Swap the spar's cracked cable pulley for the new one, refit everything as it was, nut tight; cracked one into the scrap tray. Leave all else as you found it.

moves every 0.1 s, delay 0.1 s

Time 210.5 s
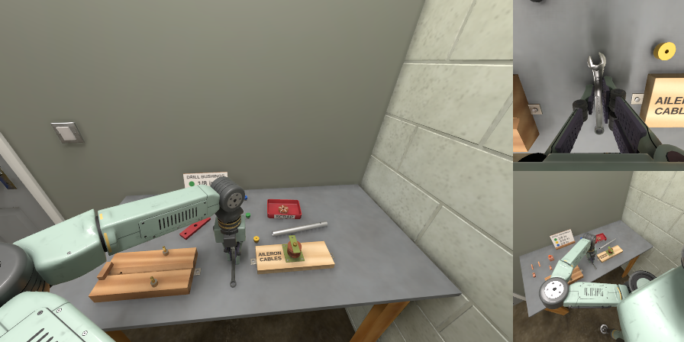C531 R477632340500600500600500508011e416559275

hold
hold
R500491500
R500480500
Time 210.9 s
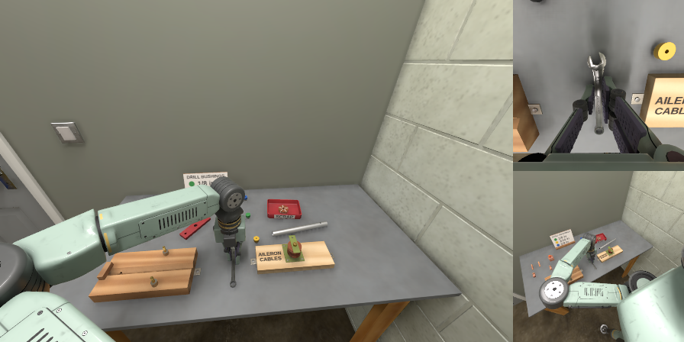C531 R477632339500600500600500508011e416558274

R500473500
R502470499500501500500
R508465498500504500500e504488500
R516460495500507500500e504499508
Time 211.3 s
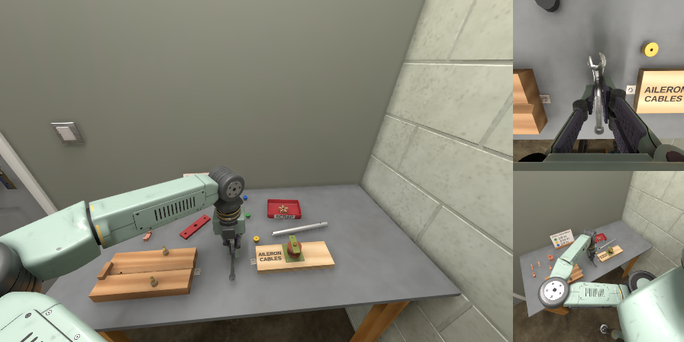C531 R478620339500600500600500507011e417553273

R529463490500508500500e508499516
R541473486499508500500
R549484484499508500500
R553491482500509500500e519498534
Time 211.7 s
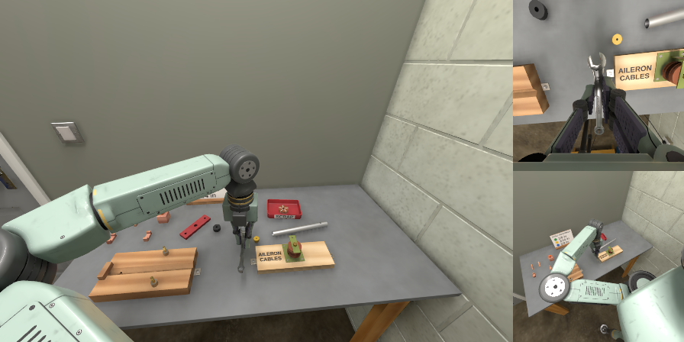C531 R491606335500600500600500496011e422550281

R553499482500509500500e519509539
R553503483500509499500e524505539
R548508484499508499500e526498533
R542512485500507499500e526497528
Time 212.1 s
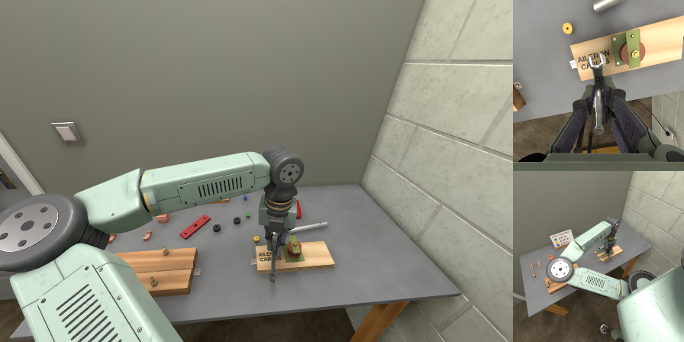C531 R513606328500600500599500483011e431551296

R527515491500505500500
R513515496500503499500
R503514499
R501512499
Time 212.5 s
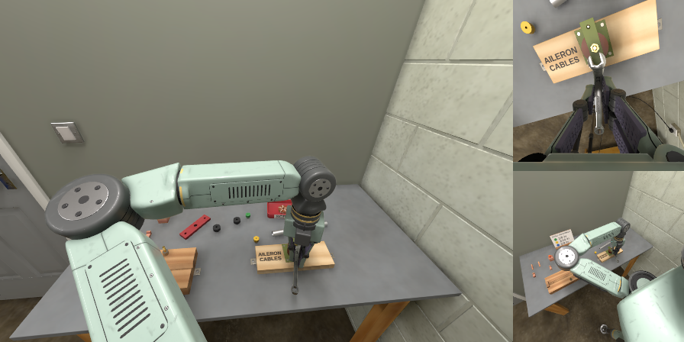C531 R523612324500600500597500477011e436552302

R500507500
hold
hold
R501499502500499500500
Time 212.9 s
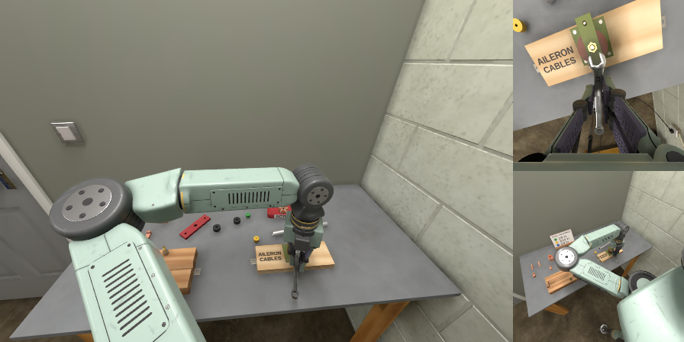C531 R523614324500600500597500477011e436552302

R502500504500497500500
R501500504
R500500503
R499499503
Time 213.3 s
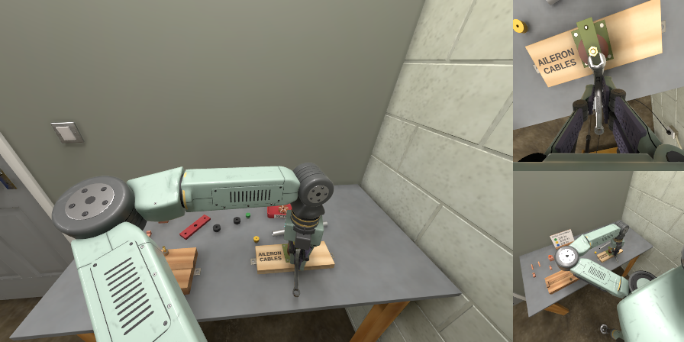C531 R524614326500600500598500479011e436552302

hold
R499500502
R499500502
R500500505
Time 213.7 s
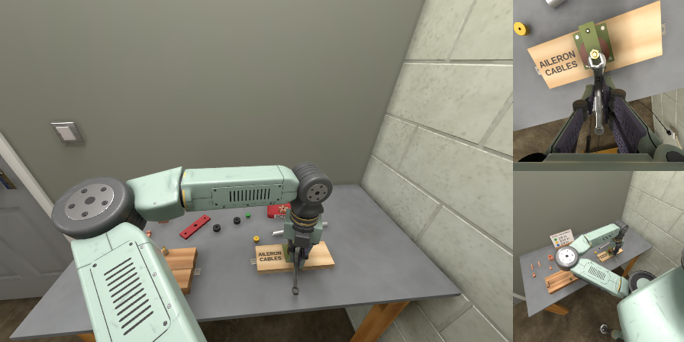C531 R523614327501600500598500479011e436552302

R500500506
R500500504
hold
hold
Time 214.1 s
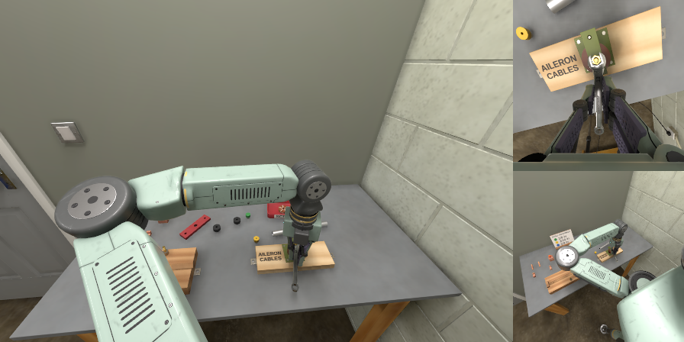C531 R523614328500600500598500479011e436552303

R498500501500505500500
R495500501500511500500
R494500501500514500500
R494500502500514501500
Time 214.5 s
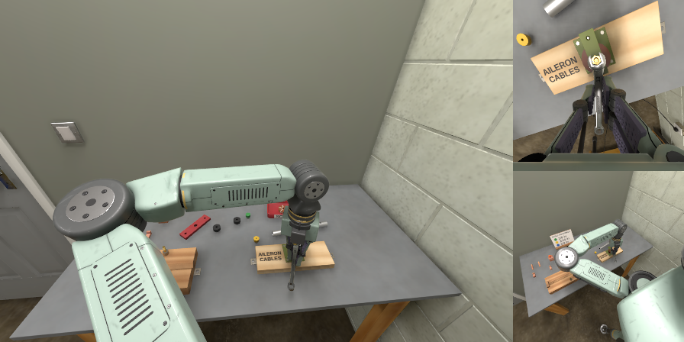C531 R522614329501600500595499467011e435554302

R494500502500515501500
R495500502500514501500
R496500502500509501500
R498500501
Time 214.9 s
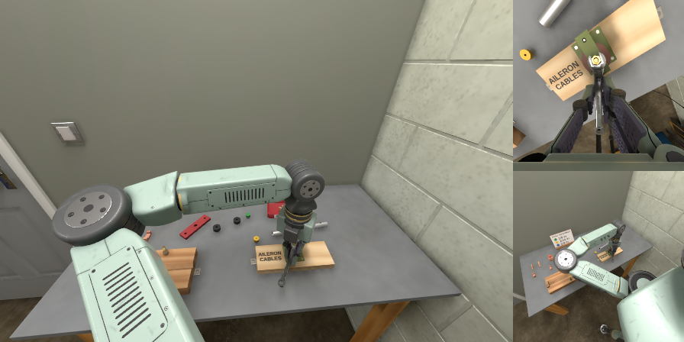C531 R520614329500600500588500452011e434556302

R499500500500502500500
hold
hold
R498500501500505501500
R496500502500509501500
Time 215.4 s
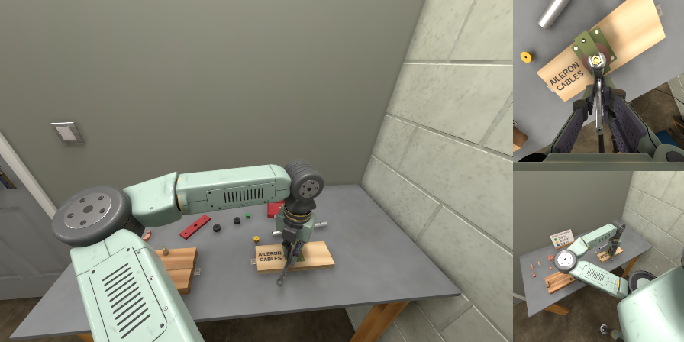C531 R520614329500600500587500451011e434557302

hold
R498500501500503500500
hold
hold
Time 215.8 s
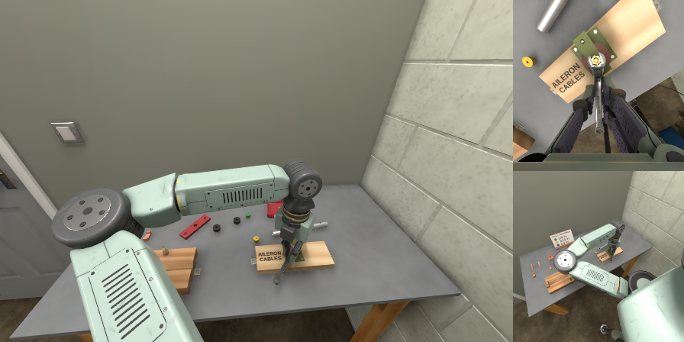C531 R519614330500600500584499446011e433557302

R498500501500505501500
R497500502500507501500
R497500502501507501500
hold
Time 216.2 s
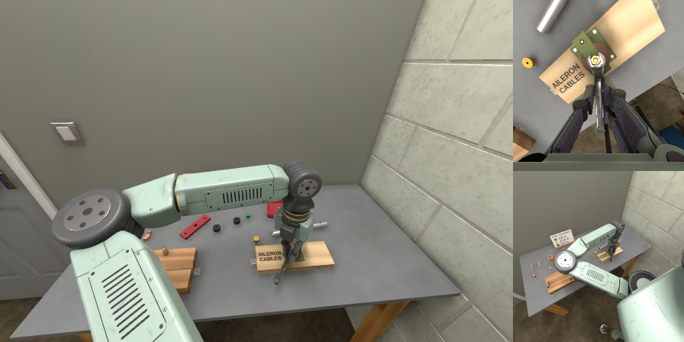C531 R519614330501600499583499444012e433558302

hold
R499500500501498501500
R501500498501493501500
R500498493500493501500
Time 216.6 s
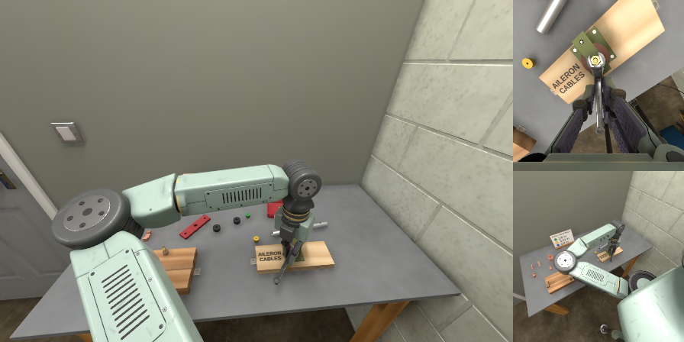C531 R519614330500600500584500446011e433557302

R499496490500496500500
R498491492
R500485497501501500500
R506478505505507499500
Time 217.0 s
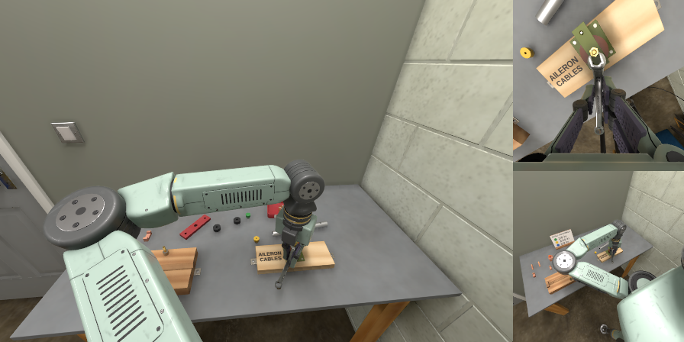C531 R519612327500600501587500450011e433555300

R515473513509514498500
R527474526515520497500
R538480536518524497500
R545487542521526497500
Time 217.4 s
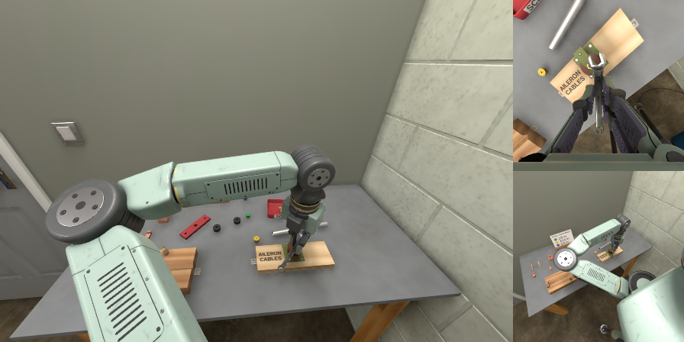C531 R527602334505599516573507432011e439552305

R547493543521526497500e523508523
R548497544516527499500
R548500545511527503500
R547501544508525506500
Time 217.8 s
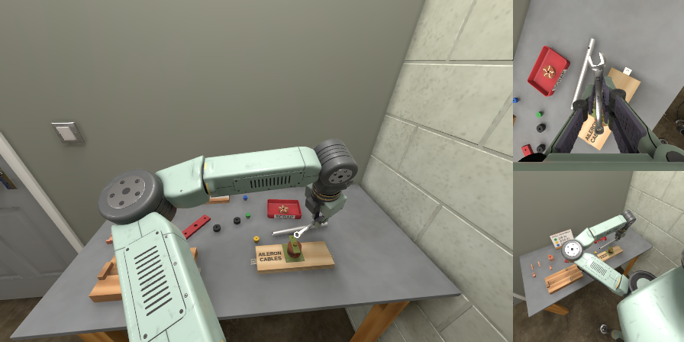C531 R547599353516592535543525413011e451555316

R547501542506525507500
R547505542501526509500
R546512542495526512500
R542522539490526514500
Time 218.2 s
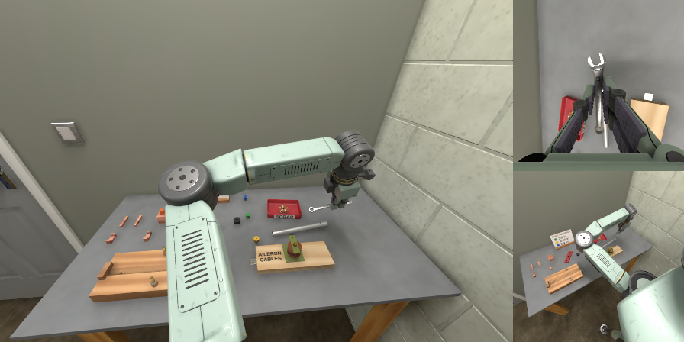C531 R566600371517593532506531405011e474557326

R537531533487525515500
R526539523486523514500
R517544514486521512500
R507538506490515507500
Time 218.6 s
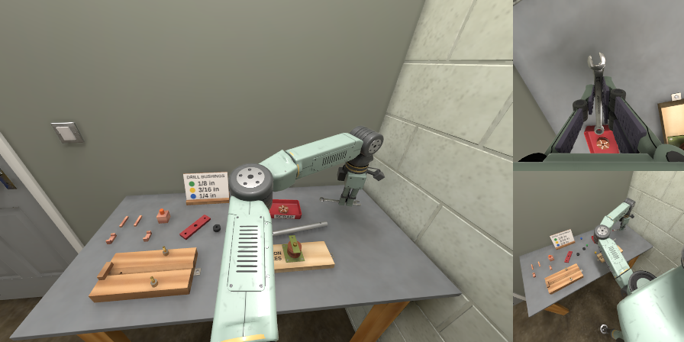C531 R579613383505600508468509406011e502565331

R502530502494508504500
R499523500498503502500
R500522500
R500520500
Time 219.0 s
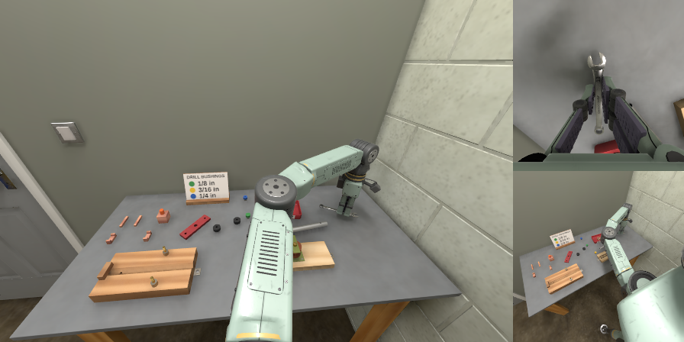C531 R580625384500600500457500409011e506571332

R500516500
R500511500
R500506500
hold
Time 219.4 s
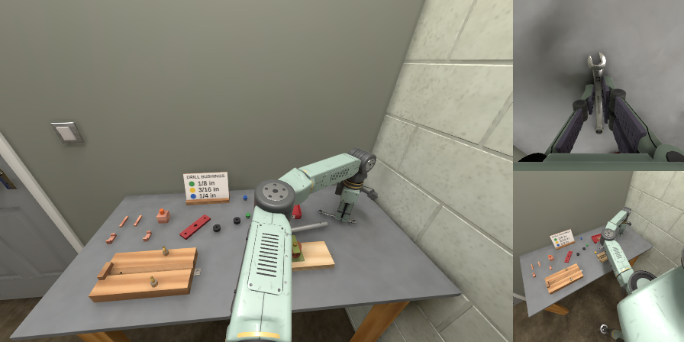C531 R580632384500600500458500409011e506573332

hold
R500500500500500500513
hold
hold
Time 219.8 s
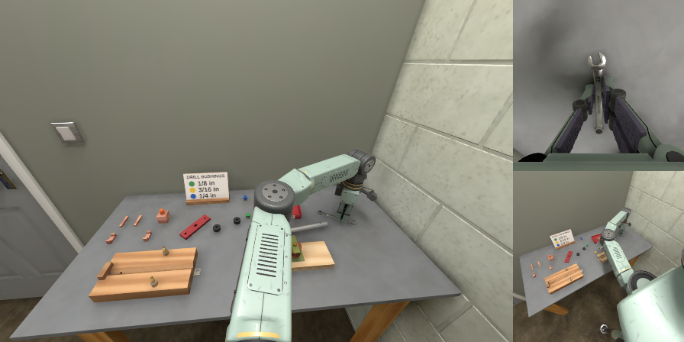C531 R580632384500600500458500409016e506573332

hold
hold
hold
R500492500
R500483500
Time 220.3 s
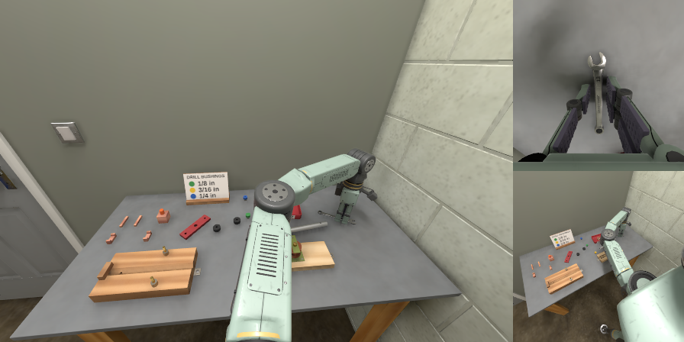C531 R580631384500600500458500409024e506573332

R500476500
R500475500500500500540
R500472500502500499540
R500469500505500497540
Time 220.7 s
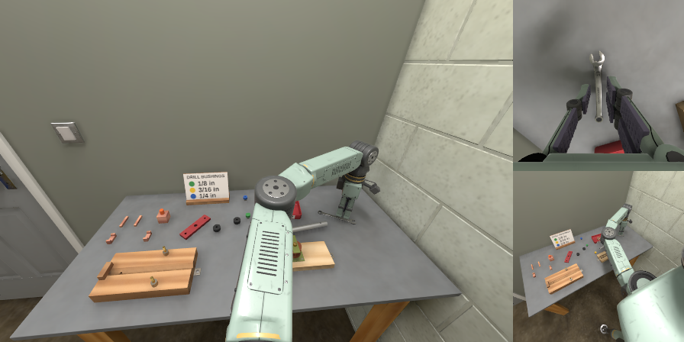C531 R580622384500600500458500409026e506568331

R499461499508500495540
R498454497511500493540
R495451491513500492536
R491454485514500492500e458479493
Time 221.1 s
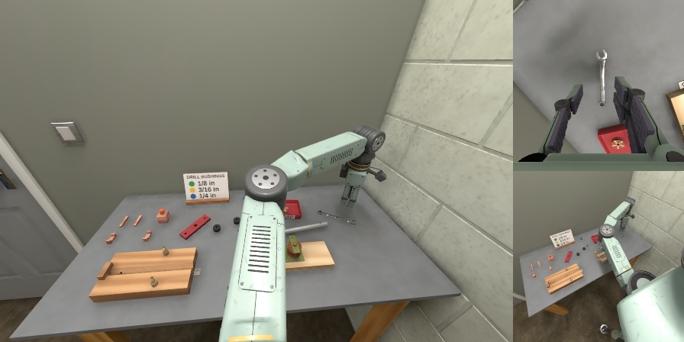C531 R580605383508599514458516410057e495558330

R484468475513500492500
R480485467512501492500
R481501470510500494500
R487508479507500495500
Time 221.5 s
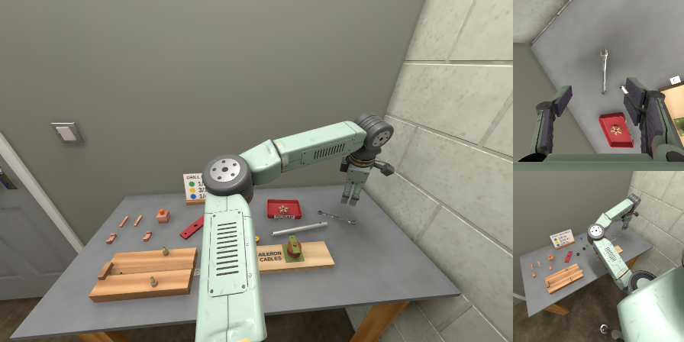C531 R573593372519593533461538416080e475554325

R494508489503500497500
hold
hold
R500501500
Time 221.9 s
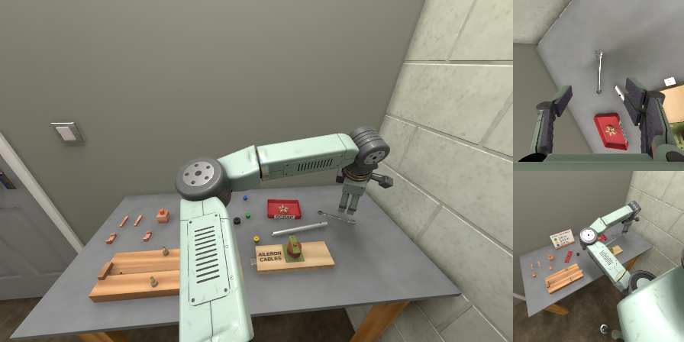C531 R571596367522590537463543418080e470554324

hold
hold
hold
hold
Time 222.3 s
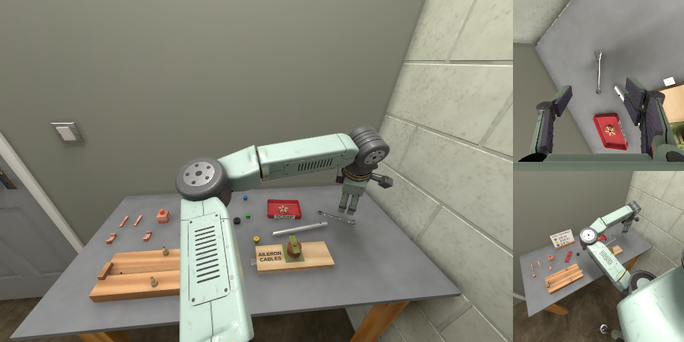C531 R571596367522590537462543418080e470554325

hold
hold
hold
hold
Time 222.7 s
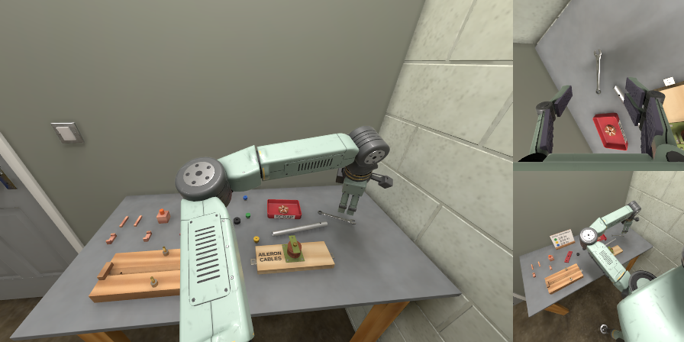C531 R571596367522590537462543418080e470554325

hold
hold
hold
hold
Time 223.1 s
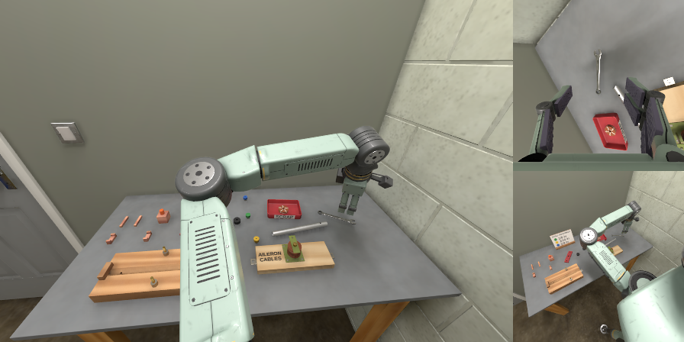C531 R571596367522590537462543418080e470554325

done
